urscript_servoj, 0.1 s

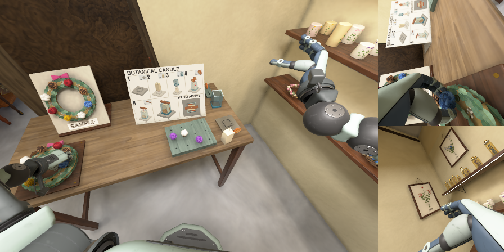R joints 143 64 44 130 -7 58 -6, 553 -206 498, 80 60 0, 55 -74 39, 81, tips 13 -10 103, 18 89 104, 3 90 105, -11 90 102. L joints 135 50 -55 101 -50 12 -95, 349 588 70, 17 46 -87, -92 40 3, 32, tips 13 -14 105, 20 -59 105, 5 -58 106, -8 -36 46. Torso joints 766. Base. Camera 129 9 674, 63 7 -77, 11 -99 0
servoj([2.4930, 1.1243, 0.7755, 2.2745, -0.1275, 1.0145, -0.1080]) # right
rq_move(0) # right
set_thumb([0.013, -0.010, 0.103]) # right
set_index([0.018, 0.089, 0.104]) # right
set_middle([0.003, 0.090, 0.105]) # right
set_ring([-0.011, 0.090, 0.102]) # right
servoj([2.3550, 0.8740, -0.9516, 1.7656, -0.8782, 0.2128, -1.6595]) # left
rq_move(153) # left
set_thumb([0.013, -0.014, 0.105]) # left
set_index([0.020, -0.059, 0.105]) # left
set_middle([0.005, -0.058, 0.106]) # left
set_ring([-0.008, -0.036, 0.046]) # left
set_torso([0.766])
set_base([0.000, 0.000, 0.0000])

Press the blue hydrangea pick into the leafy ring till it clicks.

servoj([2.3570, 0.8711, -0.9548, 1.7675, -0.8782, 0.2112, -1.6570]) # left
rq_move(142) # left
set_thumb([0.013, -0.012, 0.105]) # left
set_index([0.020, -0.062, 0.105]) # left
set_middle([0.005, -0.061, 0.106]) # left
set_ring([-0.008, -0.036, 0.047]) # left
set_base([0.000, 0.000, 0.0001])
